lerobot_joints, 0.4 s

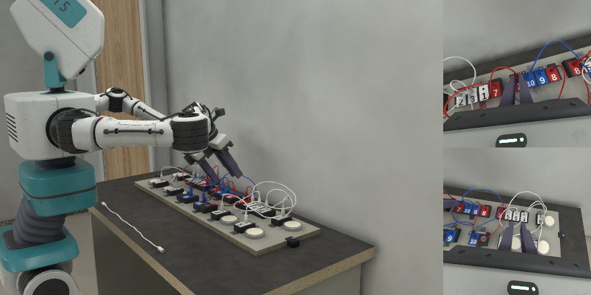R joints 92 55 -90 116 60 -75 65, 554 -234 180, 58 -1 -82, 0 -100 2, 18. L joints 96 13 -116 79 64 -52 75, 645 32 81, 57 -8 -82, -13 -99 0, 11. Torso joints 355. Base. Camera -234 -1322 554, 55 81 -21, 82 -56 -3
{"right_j1.pos": 91.7, "right_j2.pos": 55.1, "right_j3.pos": -89.8, "right_j4.pos": 116.4, "right_j5.pos": 59.5, "right_j6.pos": -75.5, "right_j7.pos": 65.1, "right_grip.pos": 14, "left_j1.pos": 96.2, "left_j2.pos": 12.7, "left_j3.pos": -115.6, "left_j4.pos": 79.5, "left_j5.pos": 64.5, "left_j6.pos": -52.1, "left_j7.pos": 74.8, "left_grip.pos": 8, "t1.pos": 355.3, "forward.pos": 0.0, "left.pos": 0.0, "turn_left.pos": 0.0}

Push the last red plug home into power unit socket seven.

{"right_j1.pos": 91.7, "right_j2.pos": 55.1, "right_j3.pos": -89.8, "right_j4.pos": 116.4, "right_j5.pos": 59.5, "right_j6.pos": -75.5, "right_j7.pos": 65.1, "right_grip.pos": 14, "left_j1.pos": 95.9, "left_j2.pos": 12.7, "left_j3.pos": -115.8, "left_j4.pos": 79.4, "left_j5.pos": 64.3, "left_j6.pos": -52.0, "left_j7.pos": 74.7, "left_grip.pos": 0, "t1.pos": 355.2, "forward.pos": 0.0, "left.pos": 0.0, "turn_left.pos": 0.0}
